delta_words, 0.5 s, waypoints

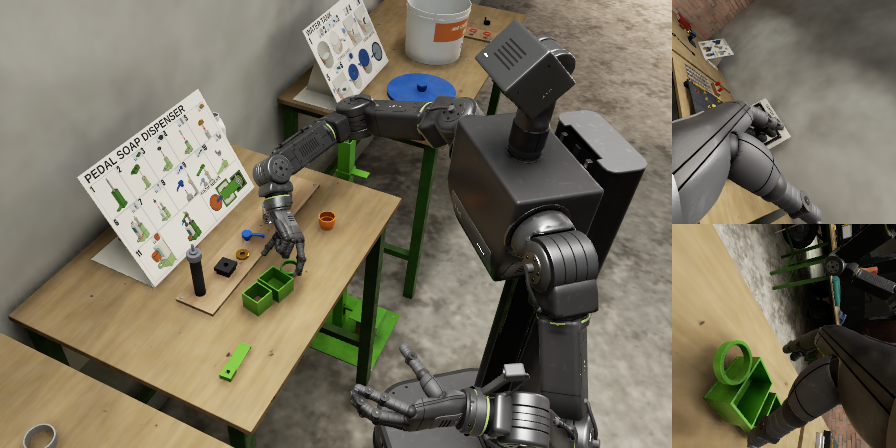R -96 1006 992, -34 84 -43, 79 0 -62, 81, tips 12 -9 104, 20 89 104, 5 89 105, -8 34 55, -18 33 50. L 83 712 499, -73 -16 67, 67 6 74, 81, tips 13 10 103, 18 -89 104, 3 -89 105, -11 -90 102, -24 -88 86. Base. Camera 1934, 2 67 74, 100 -3 0

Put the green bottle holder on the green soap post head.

R left 18 down 45 near 23 tipaway 0t500500500i500500500m500500500r500500500l500500500 L right 0 B500500501
